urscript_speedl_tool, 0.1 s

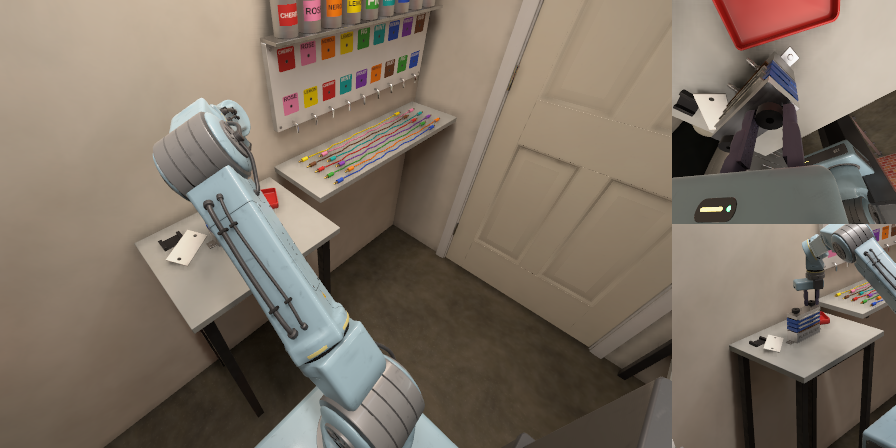R -247 511 661, 0 100 0, 98 0 22, 28. Base. Camera 634, 0 69 72, 100 0 0

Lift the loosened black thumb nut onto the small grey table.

speedl(in_tool([0.032, -0.002, 0.000, -0.01, 0.00, -2.14]), a=5)
rq_move(255)
set_base([0.000, 0.000, 0.00])
